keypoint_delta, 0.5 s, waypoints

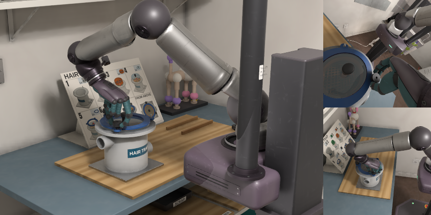R -136 487 1432, 0 100 0, 91 0 -42, 26, tips 16 27 125, 23 67 125, 6 68 125, -11 43 56, -22 42 51. Base. Camera 685, 0 29 96, 100 0 0

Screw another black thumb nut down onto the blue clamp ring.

R501499500501500443500499557t500495500i500504500m500504500r500497508l501498505 B500500500
